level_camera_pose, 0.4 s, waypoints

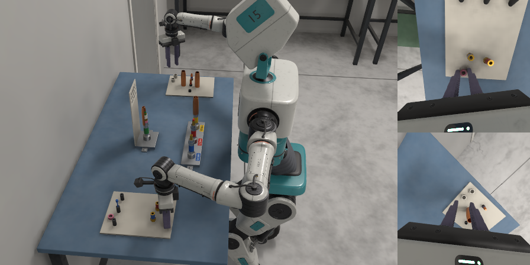R -127 1048 1910, 0 100 0, 87 0 50, 35. L -102 1145 933, 0 100 0, -13 0 99, 23. Base. Camera 2008, 1 62 78, 100 -1 0
R468762727500600500587500550035 L475786483500600500487500599023 B500500500

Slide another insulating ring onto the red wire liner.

L475784484500600500487500599013
